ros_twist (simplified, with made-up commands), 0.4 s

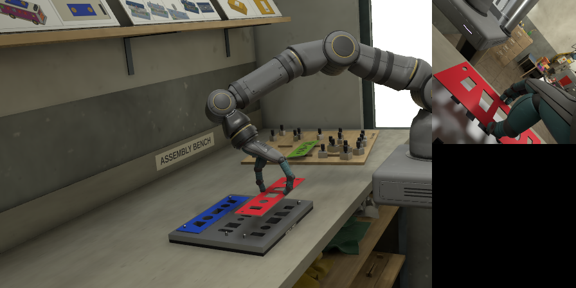R 347 343 89, -2 0 -100, -100 0 2, 45, tips 12 11 104, 18 68 105, 3 70 105. Base. Camera -130 1319 433, 52 -83 -21, -85 -51 -10

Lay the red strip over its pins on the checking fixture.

twist: {linear: {x: -0.002, y: 0.006, z: -0.053}, angular: {x: 0.02, y: -0.01, z: 0.00}}
gripper: {position: 0.030}
thumb: {thumb_x: 0.000, thumb_y: 0.000, thumb_z: 0.000}
index: {index_x: 0.000, index_y: 0.000, index_z: 0.000}
middle: {middle_x: 0.000, middle_y: 0.000, middle_z: 0.000}
cmd_vel: {linear: {x: 0.000, y: -0.001}, angular: {z: 0.000}}
